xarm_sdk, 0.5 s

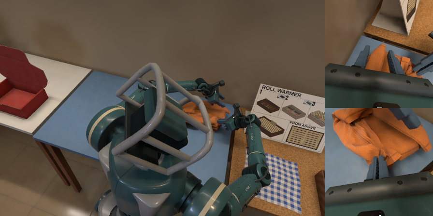R 617 3 886, 8 74 -66, 99 -11 0, 4. L 717 58 933, 56 -51 -66, -79 -58 -22, 44. Base. Camera -206 -237 1808, 53 43 -73, 66 -75 4
right.set_servo_cartesian([617.5, 3.3, 886.3, -179.9, -48.3, 83.4])
right.set_gripper_position(28)
left.set_servo_cartesian([717.0, 57.9, 932.6, -161.6, -45.9, -67.2])
left.set_gripper_position(341)
base.move(0.0, 0.0, 0.0)

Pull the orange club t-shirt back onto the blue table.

right.set_servo_cartesian([617.4, 3.4, 886.1, -179.9, -48.3, 83.5])
right.set_gripper_position(18)
left.set_servo_cartesian([738.6, 31.8, 900.9, -160.2, -45.3, -67.1])
